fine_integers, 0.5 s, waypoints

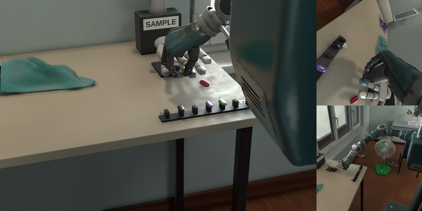R 618 72 68, 40 3 -92, 2 100 4, 7, tips 17 28 126, 22 54 126, 5 47 118, -9 33 67, -20 34 60. Base. Camera -444 301 534, 88 -15 -46, -17 -98 -2
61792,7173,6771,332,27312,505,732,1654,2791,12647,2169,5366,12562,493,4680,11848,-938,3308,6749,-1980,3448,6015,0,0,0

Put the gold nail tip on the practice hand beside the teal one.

61590,7209,5976,324,27379,640,0,1413,3778,12459,2115,4928,12398,453,4727,11834,-967,3347,6708,-1943,3479,6026,-23,-1,-4
